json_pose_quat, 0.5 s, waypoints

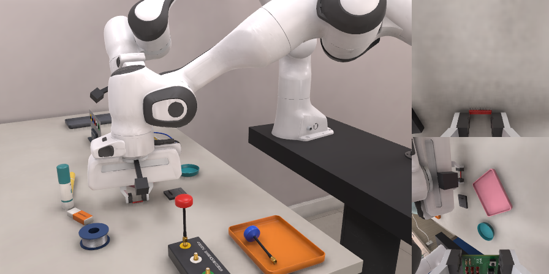R 657 -191 146, 0 64 -77, 0 -77 -64, 39. L 715 0 13, 0 0 -100, 100 -10 0, 22. Camera 886 810 425, -37 -87 -32, -92 39 -1
{"right": {"position": [0.657, -0.191, 0.146], "rotation": [0.341, -0.940, -0.002, 0.002], "gripper": 0.039}, "left": {"position": [0.715, 0.000, 0.013], "rotation": [0.000, 0.740, 0.672, 0.000], "gripper": 0.022}}

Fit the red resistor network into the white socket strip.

{"right": {"position": [0.664, -0.116, 0.152], "rotation": [0.342, -0.940, -0.002, 0.000], "gripper": 0.029}, "left": {"position": [0.665, 0.070, 0.147], "rotation": [0.157, 0.706, 0.673, -0.153], "gripper": 0.000}}
